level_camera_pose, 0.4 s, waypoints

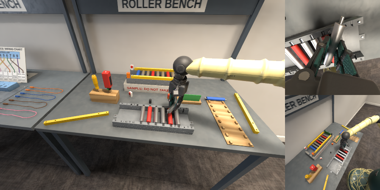R 182 442 492, 0 100 -1, 75 -1 -66, 23. Base. Camera 543, 0 61 80, 100 0 0
R546611373500600499575499434023 B500500500

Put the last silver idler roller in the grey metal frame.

R509611371500600500597500477000
